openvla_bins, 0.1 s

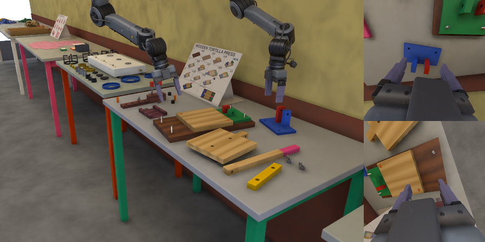R -49 -108 1399, 27 93 25, -93 32 -20, 70. L 395 -108 1419, 0 92 38, -24 -37 90, 88. Base. Camera 1407, 0 -92 -38

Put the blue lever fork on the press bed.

128 128 128 128 128 128 190 142 129 131 128 127 128 238 128 128 128
